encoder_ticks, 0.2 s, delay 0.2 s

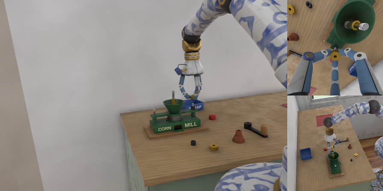R joints -5 41 -7 69 5 70 -3, 623 6 139, 0 0 -100, 100 2 0, 23, tips 0 -20 146, 17 9 146, -17 9 146. Torso joints 578. Base. Camera -213 364 369, 96 -17 -23, -19 -98 -8
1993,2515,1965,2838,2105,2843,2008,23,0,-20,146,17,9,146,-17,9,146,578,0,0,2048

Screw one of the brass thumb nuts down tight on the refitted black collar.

1993,2524,1967,2866,2107,2806,2007,8,0,-7,140,1,1,138,-1,0,138,578,0,0,2048
